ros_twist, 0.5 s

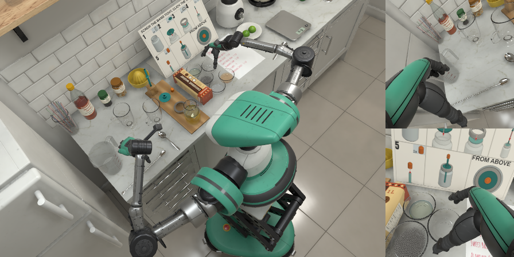R 558 -408 987, 16 44 -88, 94 -33 0, 96, tips 15 -10 124, 24 102 126, 6 103 126, -10 40 66, -21 39 60. L 408 256 1137, 0 0 -100, -100 0 0, 96, tips 15 12 123, 21 -106 124, 4 -106 125, -12 -107 122, -28 -104 102. Base. Camera -217 461 2229, 40 -33 -85, -78 -62 -12

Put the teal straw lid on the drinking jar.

right_twist: {linear: {x: 0.031, y: 0.121, z: 0.055}, angular: {x: -0.18, y: 0.10, z: -0.14}}
right_gripper: {position: 0.067}
right_thumb: {thumb_x: 0.000, thumb_y: 0.038, thumb_z: 0.003}
right_index: {index_x: -0.001, index_y: -0.028, index_z: 0.001}
right_middle: {middle_x: 0.000, middle_y: -0.037, middle_z: 0.000}
right_ring: {ring_x: 0.000, ring_y: 0.000, ring_z: 0.000}
right_little: {little_x: 0.000, little_y: 0.000, little_z: 0.000}
left_twist: {linear: {x: 0.000, y: 0.000, z: 0.000}, angular: {x: 0.00, y: 0.00, z: 0.00}}
left_gripper: {position: 0.096}
left_thumb: {thumb_x: 0.000, thumb_y: 0.000, thumb_z: 0.000}
left_index: {index_x: 0.000, index_y: 0.000, index_z: 0.000}
left_middle: {middle_x: 0.000, middle_y: 0.000, middle_z: 0.000}
left_ring: {ring_x: 0.000, ring_y: 0.000, ring_z: 0.000}
left_little: {little_x: 0.000, little_y: 0.000, little_z: 0.000}
cmd_vel: {linear: {x: 0.000, y: 0.000}, angular: {z: 0.000}}
